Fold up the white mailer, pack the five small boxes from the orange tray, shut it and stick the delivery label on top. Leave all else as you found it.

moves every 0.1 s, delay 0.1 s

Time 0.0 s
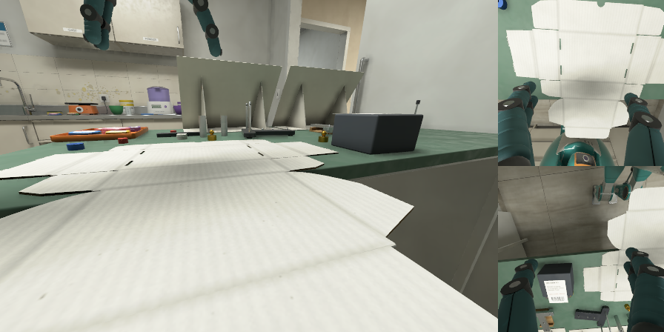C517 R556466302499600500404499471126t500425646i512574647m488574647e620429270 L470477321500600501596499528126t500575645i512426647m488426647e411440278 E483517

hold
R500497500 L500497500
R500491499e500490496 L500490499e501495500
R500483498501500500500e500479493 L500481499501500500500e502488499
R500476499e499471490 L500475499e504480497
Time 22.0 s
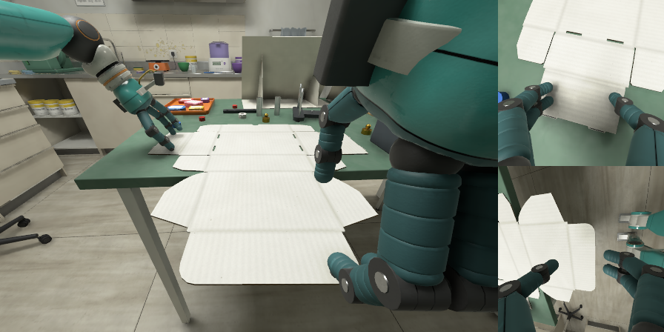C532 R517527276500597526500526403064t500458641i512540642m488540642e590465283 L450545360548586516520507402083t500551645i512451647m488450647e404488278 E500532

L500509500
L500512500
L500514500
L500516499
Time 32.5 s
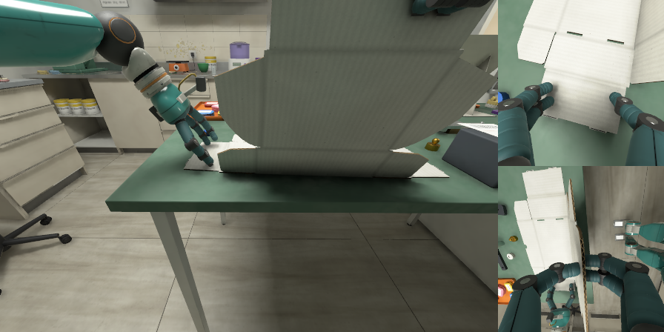C531 R542492305500599511494511401000t500492628i512507630m488508630e610447268 L477545344550586512514506401084t500552646i512451647m488451647e404492277 E500532

L504521498
Lt500491500m500507501
hold
L504520499
R501502503500500500500
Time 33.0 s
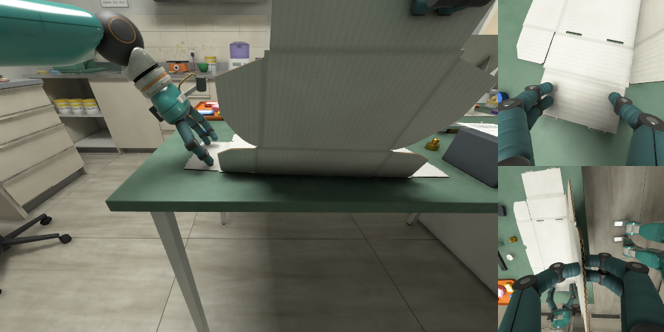C531 R542492305501599511494511401000t500492628i512507630m488508630e610447269 L477545344549586513514506401083t500551645i512451647m488450647e403492277 E500532

hold
Lt500491501
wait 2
R501501503 L500506499
L497492499
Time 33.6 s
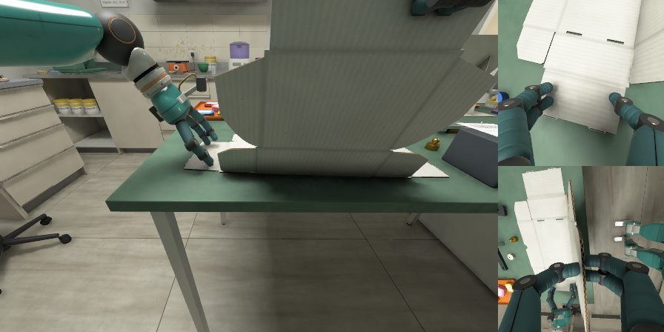C531 R542492305501599511494511401000t500492628i512507630m488508630e610447269 L477545343549586513514507401083t500551645i512451647m488450647e403492277 E500532

R501501502500500500500 L493476500t500494501m500508500
R499502498500501500500 L491463499t500499500i500503500m500504499
R491502488497506500500 L488465496t500496492i500511492m500504494
R482501478495511500500 L485470494499497500500t500496491i500511492m500504493
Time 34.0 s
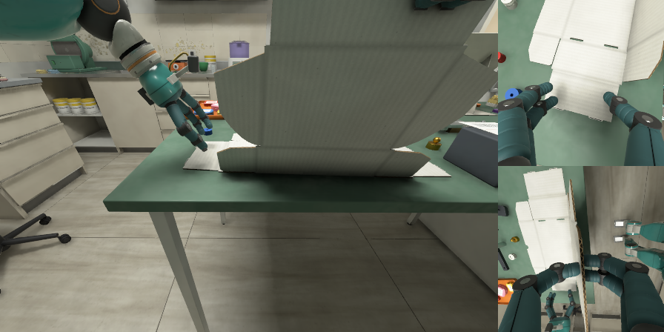C532 R541491305501599512493512401000t500492629i512507630m488508630e610446268 L474535342548586513514507401071t500543646i512451647m488458647e399487275 E500532

R474501473495517500500 L481479491498488501500t500498493i500506495m500503493
R470502474495522501500 L478488487498480501500t500500501i500501500m500500499
R468502484496525501500 L476494484498476501500t500496501i500504500m500503500e471487479
R467502494496525502500 L474496483499475501500t500499500i500501500m500499500
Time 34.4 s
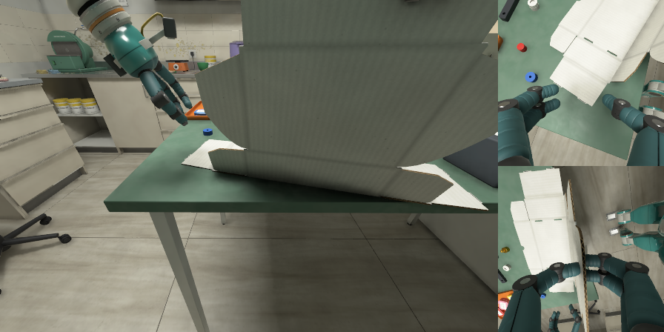C532 R533491295502600506474507404000t500492629i512507630m488508630e603444272 L467524340546587518526507404060t500539638i512461640m488462640e391481271 E500532

R464502500496525502500 L473496483499475501500t500497500i500503499m500503498
R461502501496525502500e467494515 L474497483498475501500t500495499i500505498m500505497
R458502498496524502500e466493513 L474497483498475501500t500503499i500499498m500499498
R458502497497523503500 L474496483498475501500t500501499i500499500m500499500
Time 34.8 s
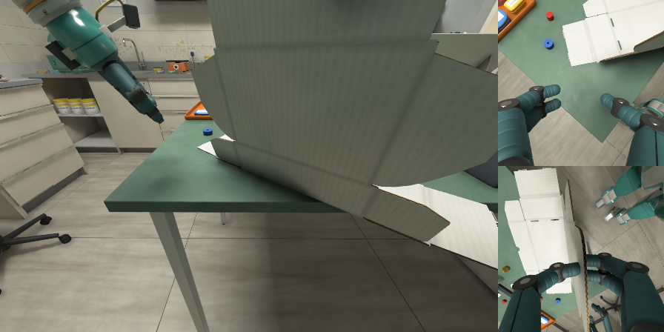C532 R515491292501600501436501423000t500492629i512508630m488508630e589441279 L454521332533588534564506423054t500536640i512464640m488464639e379475261 E500532

R457501499498523503500 L473495483498475502500t500505498i500496499m500496500
R457501502498522503500 L473496483498475502500t500502499i500498500
R457501507498521503500 L474496484498475501500
R459502511498521503500 L474496484498475501500
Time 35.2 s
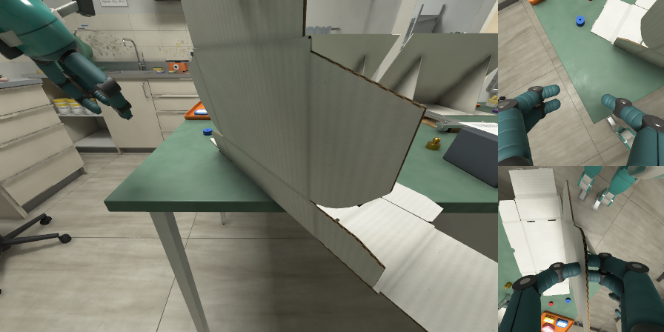C532 R496491291497600498414497449000t500492629i512508630m488508630e573440284 L442518324516589542588507452058t500538638i512463639m488463639e373470254 E500532

R460502516499521503500e466498502 L474496484498475502500
R462501520499520503500e467498500 L476496485498476502500
R464501524500520504500 L481497488499481501500
R466502527500521504500 L486498491499487501500
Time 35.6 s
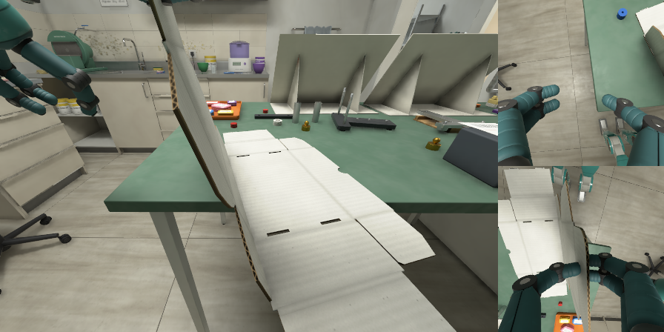C532 R479491298493600498403493479000t500492629i512508631m488508630e557439285 L430516318498590543599508487059t500539638i512462639m488462639e370466249 E500532

R470501529500523504500 L492500495499493500500
R474500529501524505500
R482500531501524506500
R491501533501524506500
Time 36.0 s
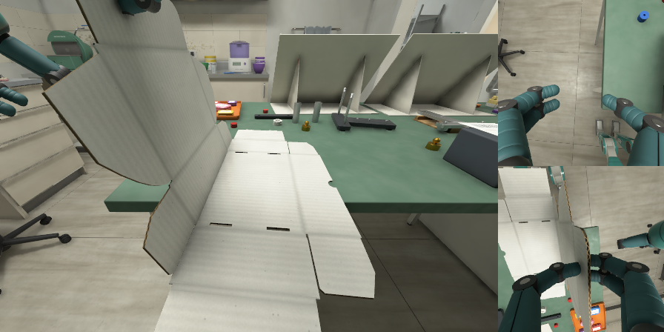C532 R465491309488599501402488513000t500492629i512508631m488508631e544440284 L426515315493590542600508500059t500539638i512462639m488462639e369465247 E500532

R499501537502525506500e495501499
R505501541503525505500t500507496i500491494m500491494e497500499
R509500542503524505500
R511501542503522505500
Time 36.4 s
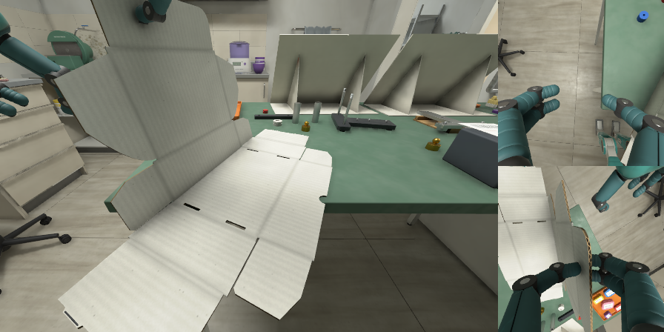C532 R463491325482598510414480548000t500492629i512508631m488509631e540442283 L426516315493590542600508500059t500539638i512462639m488462639e369465247 E500532

R513500541504523504500
R515501538505524504500 L502500501
R517501534505524504500 L512503503
R520501531505524503500 L525507506
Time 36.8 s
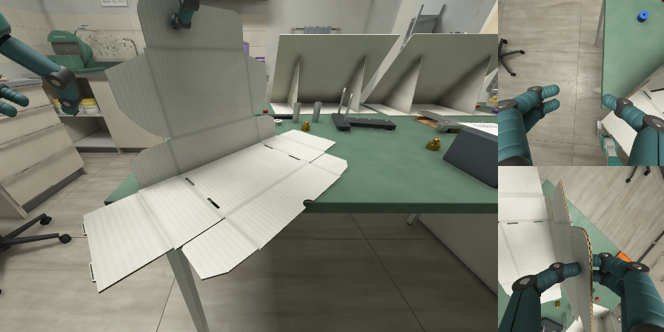C532 R469491343482596521437472573000t500491629i512508631m488509631e538444283 L426516315493590542600508500059t500539638i512462639m488462639e369465247 E500532

R521501527505524503500 L538510508
R522501523505525502500e508495501 L546511510e531517539
R524501518505525501500e509493501 L549512511e536515540
R523502514505524501500e510495501 L549511511e539516537
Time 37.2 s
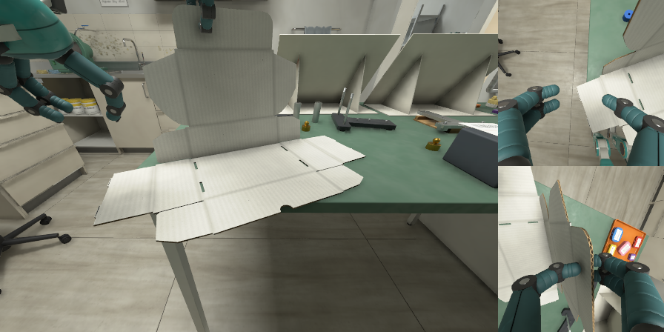C532 R478490355488594533469465588001t500491628i512509631m488509631e539443284 L442519318493590542600508500059t500539638i512462639m488462639e379472261 E500532

R520502511505520501500e508497500 L549511510e541515533
R516503508504515500500t500507498i500490493 L549512510e543513529
R509503504502509500500 L549512511
L548512510500500500500
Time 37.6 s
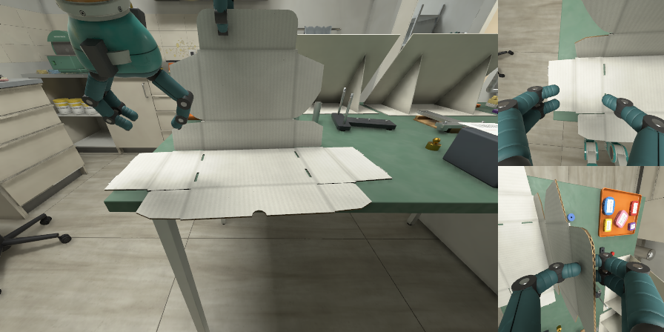C532 R487490360499591542497458591001t500491628i512509631m488509631e542442284 L463524323493590542600508500059t500539638i512462639m488462639e396478275 E500532

L540509509
L530507507
L516504503
L505501501
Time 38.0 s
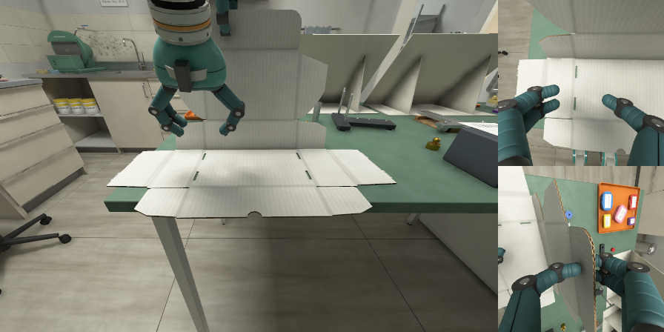C532 R488490361500591542500458591001t500491628i512509631m488509631e542442284 L481528327492591542600508500059t500539638i512462639m488462639e413482283 E500532

hold
L500500500
L500502501
L501508506
